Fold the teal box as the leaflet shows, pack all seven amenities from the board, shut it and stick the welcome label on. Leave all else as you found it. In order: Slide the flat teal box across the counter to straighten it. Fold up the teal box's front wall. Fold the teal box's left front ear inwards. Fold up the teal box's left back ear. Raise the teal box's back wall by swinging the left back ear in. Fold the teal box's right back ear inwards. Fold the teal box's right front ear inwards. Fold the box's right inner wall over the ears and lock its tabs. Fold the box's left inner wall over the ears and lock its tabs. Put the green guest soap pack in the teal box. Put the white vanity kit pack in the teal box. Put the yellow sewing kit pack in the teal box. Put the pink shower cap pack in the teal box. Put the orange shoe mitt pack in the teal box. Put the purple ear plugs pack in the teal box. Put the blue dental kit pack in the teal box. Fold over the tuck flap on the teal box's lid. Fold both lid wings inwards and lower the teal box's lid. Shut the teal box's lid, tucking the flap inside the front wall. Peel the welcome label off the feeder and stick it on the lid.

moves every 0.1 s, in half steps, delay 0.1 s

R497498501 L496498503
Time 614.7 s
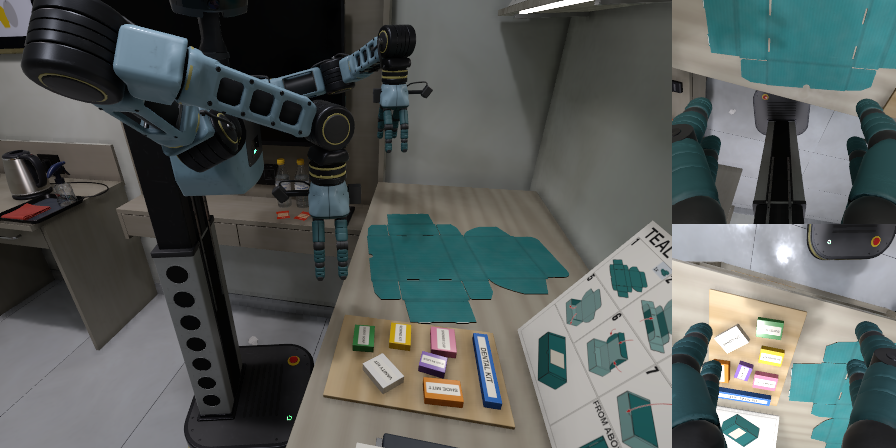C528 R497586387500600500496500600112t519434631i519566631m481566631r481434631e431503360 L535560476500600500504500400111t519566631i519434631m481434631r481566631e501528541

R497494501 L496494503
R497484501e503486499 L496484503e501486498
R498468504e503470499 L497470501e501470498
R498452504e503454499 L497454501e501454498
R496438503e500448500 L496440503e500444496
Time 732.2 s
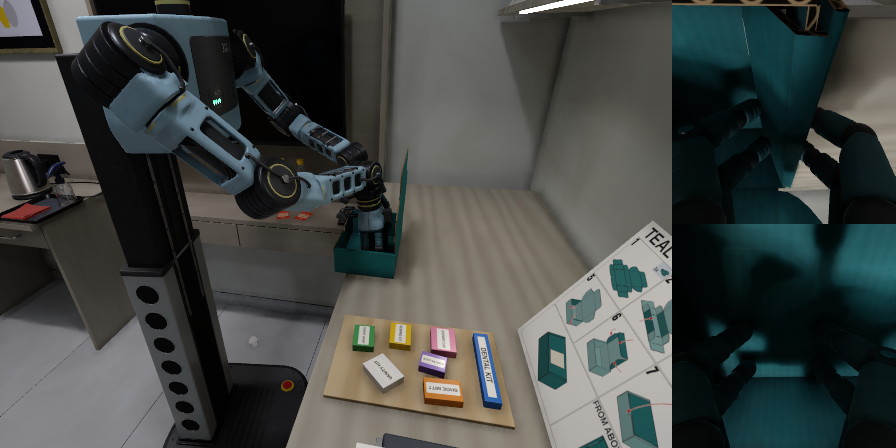C528 R526631456516599497524499597050t519467631i519534631m481533631r481467631e470561400 L534626491543590494522496598020t518512631i519476629m481483629r481512630e460559548

hold
Lm500508499
Ri500502500 Lt500486495i500510498m500517495r500483493
L499520497500500504500t500479490i500522492m500528488r500472485
Rt500498501 L498520499499500506500t500476487i500528489m500532483r500468480
L498518499497500505500m500532483
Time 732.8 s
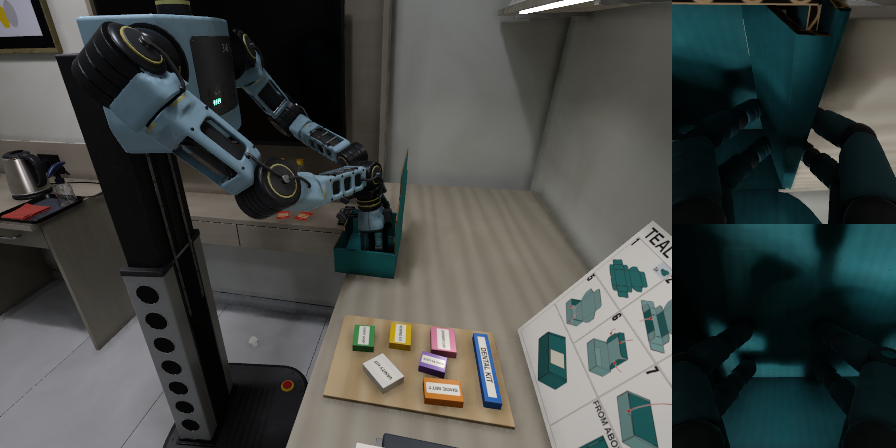C528 R526631456516599497524500597050t519467631i519534631m481533631r481467631e470561400 L534626491542590494522496597018t518512631i519477629m481483629r481512630e460559548

L498518499495500506500t501476487
Ri500501501 L498516499490504506500
L497514501485506508500
L497514501482508509500
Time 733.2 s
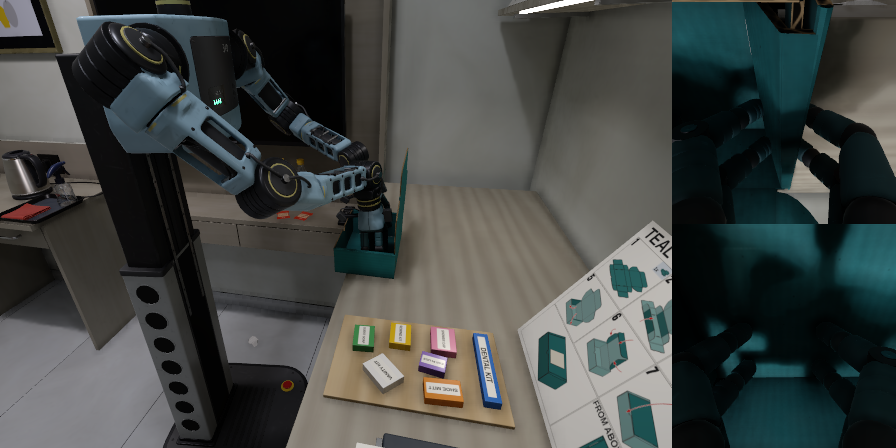C528 R526631456516599496524500597050t518467631i519533631m481533631r481467631e470561400 L534627491541591490524500597015t518510630i519479629m481484628r481511629e460558549

Rt501498501 L496512500479508509500
L496508495477508509500t500482490i500514493m500527485r500475484
Rt501500501i500503501 L494506495477510509500
L493506496477510509500m500529484r500476485
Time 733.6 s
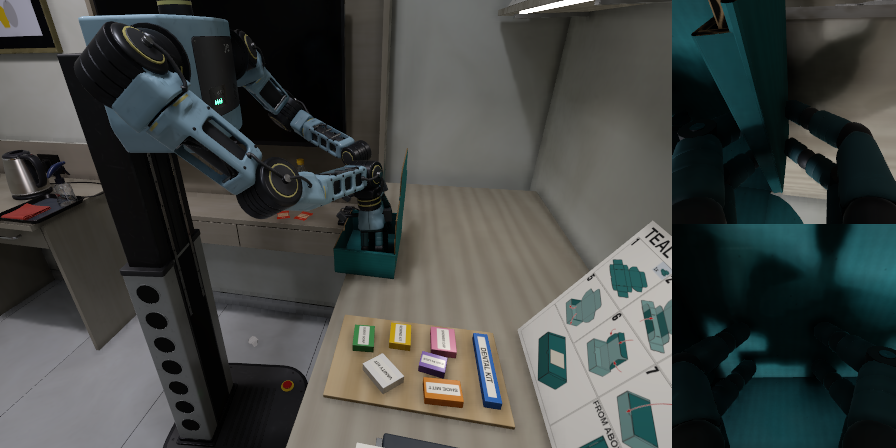C528 R526631457515599496523500597050t519465631i519532631m481533631r481467631e470561400 L534627492537590477529512595003t518506628i519486628m481487628r481506627e459556552

Rt501501501 L493504496478510507500
Ri500504501 L493504496477508506500i500516492m500530482r500477486
L493502496478508507500
Rt500502501 L494502495478508507500
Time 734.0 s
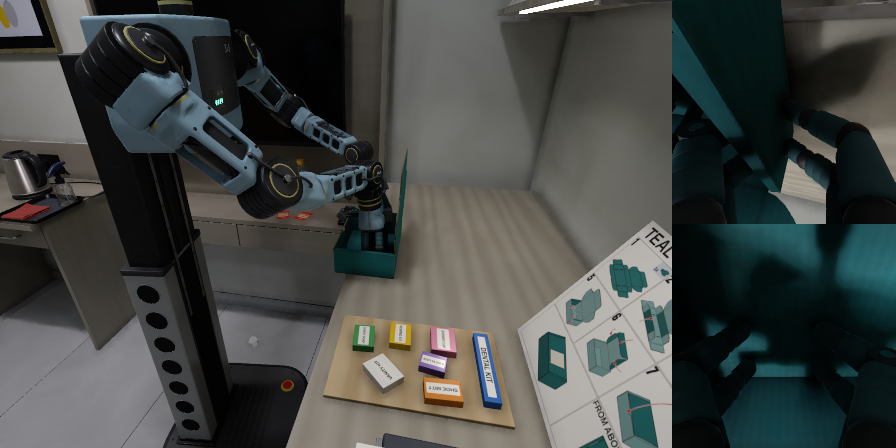C528 R526631457515599496523500597051t519465631i519532631m481533631r481467631e470561400 L534627493533588464534524591004t518505628i519485628m481486629r481505627e459553555

Ri500504501 L496500495481508506500t501484492i500518491m500532481
hold
Rt500503501
Rt500503500 L495500493496500503500t500485492i500519490m500533479r500479488
